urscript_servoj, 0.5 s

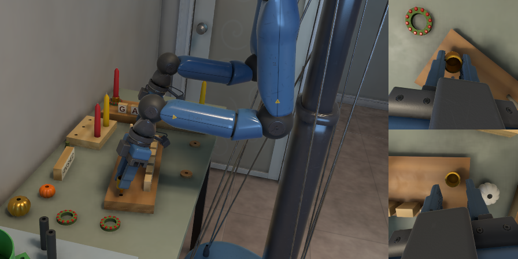R joints -28 -6 105 -2 -80 7, 428 -40 94, 31 12 -94, 37 -93 0, 41. L joints 8 -18 113 -9 -79 29, 380 296 82, 26 20 -94, 60 -80 0, 27. Torso joints 792. Base. Camera 61 1308 803, 12 -88 -46, -98 -19 11
servoj([-0.4904, -0.1116, 1.8403, -0.0410, -1.3918, 0.1137]) # right
rq_move(142) # right
servoj([0.1478, -0.3111, 1.9783, -0.1617, -1.3713, 0.5012]) # left
rq_move(181) # left
set_torso([0.792])
set_base([0.000, 0.000, 0.0000])

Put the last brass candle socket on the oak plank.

servoj([-0.4908, -0.1063, 1.8337, -0.0413, -1.3924, 0.1141]) # right
servoj([0.1507, -0.3031, 1.9043, -0.1624, -1.3066, 0.5085]) # left
rq_move(208) # left
set_base([0.000, 0.000, 0.0004])
